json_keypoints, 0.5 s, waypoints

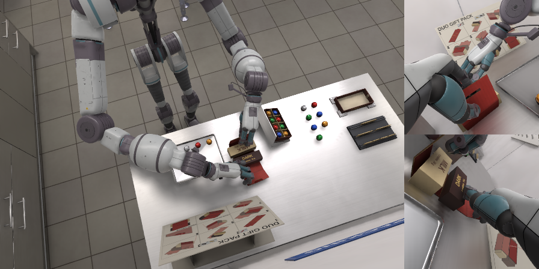R 773 8 11, 37 7 -93, 30 94 19, 0, tips 81 119 97, 33 100 129, 7 105 137. L 626 128 76, 22 -32 -92, -87 36 -33, 19, tips 22 -38 153, 30 -78 154, 6 -78 154. Camera 1008 -185 1218, -38 13 -91, 45 89 -6
{"right": {"points": [728.3, -0.2, 122.4, 769.6, -1.2, 9.3, 775.6, 17.5, 13.1], "thumb": [81.1, 118.6, 97.4], "index": [33.1, 100.1, 129.3], "middle": [7.1, 104.8, 137.2]}, "left": {"points": [600.0, 166.5, 186.8, 608.6, 135.1, 69.6, 643.0, 120.9, 82.5], "thumb": [21.9, -38.4, 153.2], "index": [29.6, -77.9, 154.3], "middle": [5.8, -78.5, 154.4]}}

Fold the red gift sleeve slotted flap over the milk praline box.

{"right": {"points": [726.7, 2.0, 112.0, 770.5, -4.0, 0.0, 776.3, 14.9, 3.0], "thumb": [86.7, 111.0, 104.5], "index": [33.3, 100.8, 129.6], "middle": [7.1, 104.5, 137.3]}, "left": {"points": [590.3, 166.5, 187.7, 599.5, 135.0, 70.7, 633.0, 121.2, 83.4], "thumb": [21.5, -38.9, 152.8], "index": [29.6, -78.6, 155.0]}}
